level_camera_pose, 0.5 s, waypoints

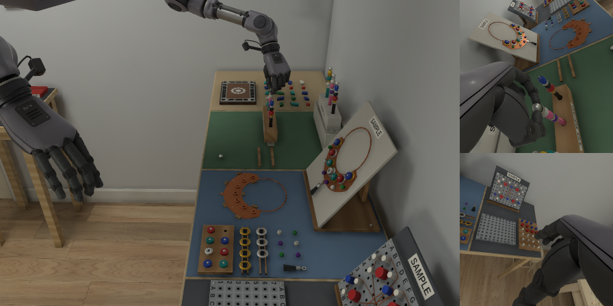R -275 404 551, 0 100 0, 87 0 -49, 96, tips 15 -12 123, 26 105 124, 5 106 125, -16 106 122, -40 102 103. L 142 631 1336, 0 100 -2, -33 2 94, 2, tips 16 -33 108, 22 -57 109, 5 -44 67, -12 -41 59, -27 -39 53. Base. Camera 777, -1 55 83, 100 1 0
R431601388500600500587500451096t500500500i500500500m500500500r500500500l500500500 L536658584500600498467502594002t500500500i500500500m500500500r500500500l500500500 B500500500

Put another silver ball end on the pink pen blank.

L535658583498600498557503582000t501497499i500503499
